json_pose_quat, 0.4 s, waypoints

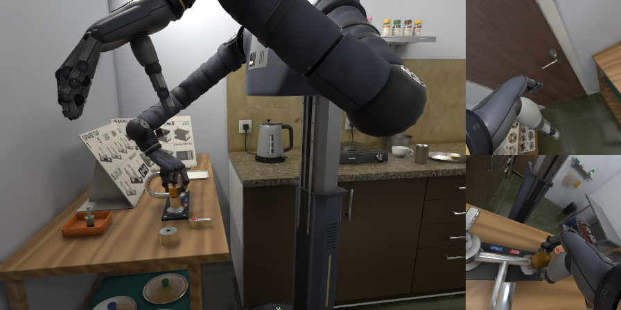R 370 -114 86, 0 -1 -100, -83 56 -1, 29, tips 13 25 124, 25 69 125, 6 69 124, -10 43 55, -22 42 51. L 494 359 376, 0 0 -100, -100 0 0, 96, tips 15 12 123, 21 -106 124, 4 -106 125, -13 -107 122, -28 -104 102. Base. Camera 491 762 392, -34 -91 -22, -94 35 -1
{"right": {"position": [0.370, -0.114, 0.086], "rotation": [0.002, 0.469, -0.883, 0.006], "gripper": 0.029, "thumb": [0.013, 0.025, 0.124], "index": [0.025, 0.069, 0.125], "middle": [0.006, 0.069, 0.124], "ring": [-0.010, 0.043, 0.055], "little": [-0.022, 0.042, 0.051]}, "left": {"position": [0.494, 0.359, 0.376], "rotation": [0.001, 0.707, -0.707, 0.000], "gripper": 0.096, "thumb": [0.015, 0.012, 0.123], "index": [0.021, -0.106, 0.124], "middle": [0.004, -0.106, 0.125], "ring": [-0.013, -0.107, 0.122], "little": [-0.028, -0.104, 0.102]}, "base": [0.000, 0.000, 0.000]}

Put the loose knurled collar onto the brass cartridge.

{"right": {"position": [0.369, -0.114, 0.085], "rotation": [0.001, 0.036, -0.999, 0.003], "gripper": 0.014, "thumb": [0.017, 0.047, 0.117], "index": [0.023, 0.058, 0.122], "middle": [0.006, 0.059, 0.121], "ring": [-0.010, 0.043, 0.056]}, "base": [0.000, 0.000, 0.001]}
